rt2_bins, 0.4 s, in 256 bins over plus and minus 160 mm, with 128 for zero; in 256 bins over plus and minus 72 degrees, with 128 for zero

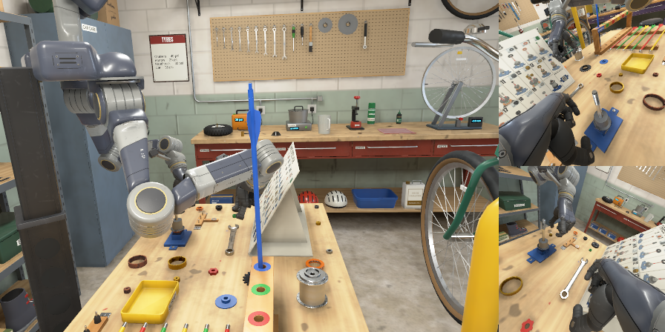R 347 -305 998, -24 14 -96, 50 87 0, 32, tips 15 15 108, 16 79 108, 6 44 74, -10 40 66, -22 39 60. L 289 -49 957, -31 -13 -94, -37 93 -1, 27, tips 17 -18 106, 16 -76 108, 6 -43 74, -10 -40 66, -21 -39 60. Base. Camera -156 -1100 1393, 55 79 -26, 82 -58 -3

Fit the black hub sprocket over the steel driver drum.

0 113 71 93 130 131 133 171 128 128 128 128 128 128 128 128 128 128 128 128 128 128 128 143 196 157 129 125 133 183 128 128 128 128 128 128 128 128 128 128 128 128 128 128 128 128 128 128
